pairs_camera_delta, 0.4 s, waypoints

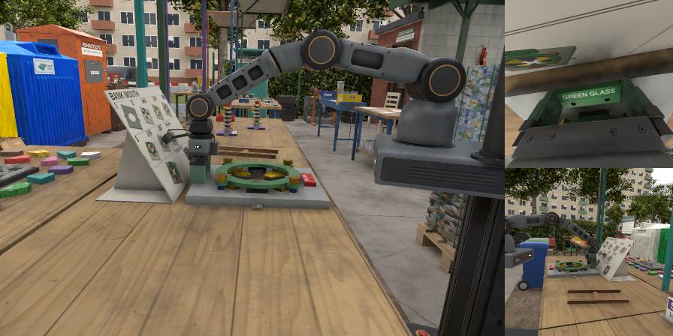R -146 15 941, -4 96 26, 1 -26 97, 94. Base. Camera 302, 3 -96 -26

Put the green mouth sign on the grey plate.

position x=+15 y=-68 z=-18 | base forward=+0 left=+0 turn_left=+0.0
